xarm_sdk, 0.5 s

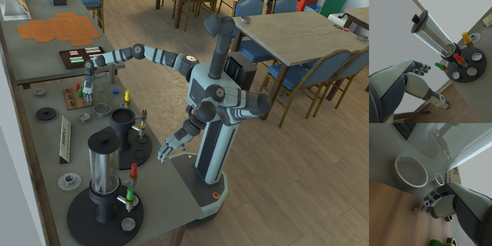R 578 -425 771, 0 1 -100, 49 87 1, 8, tips 13 30 104, 20 52 105, 5 50 105, -8 34 52. L 502 399 1141, 0 -1 -100, -100 -6 0, 81, tips 13 10 103, 18 -89 104, 3 -89 105, -11 -90 102. Base. Camera 918 996 1939, -45 -60 -66, -87 47 16
right.set_servo_cartesian([577.7, -424.7, 770.8, 179.5, -0.1, 150.4])
right.set_gripper_position(87)
right.move_thumb(13.0, 30.1, 104.2)
right.move_index(19.6, 51.8, 105.2)
right.move_middle(5.1, 50.0, 105.1)
right.move_ring(-8.2, 33.9, 51.6)
left.set_servo_cartesian([501.5, 398.7, 1140.5, 179.9, -0.3, -86.8])
left.set_gripper_position(850)
left.move_thumb(12.6, 10.3, 103.3)
left.move_index(17.8, -89.0, 104.3)
left.move_middle(3.4, -89.5, 105.3)
left.move_ring(-10.6, -90.1, 102.1)
base.move(0.0, 0.0, 0.0)

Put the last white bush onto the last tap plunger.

right.set_servo_cartesian([577.7, -425.7, 799.9, 179.5, -0.1, 150.4])
right.set_gripper_position(0)
right.move_thumb(13.7, 37.5, 102.3)
right.move_index(19.1, 48.7, 104.2)
right.move_middle(5.0, 45.9, 103.4)
right.move_ring(-8.2, 34.4, 48.6)
left.set_servo_cartesian([501.5, 398.8, 1140.6, 179.9, -0.3, -86.8])
base.move(-0.1, -0.1, 0.0)
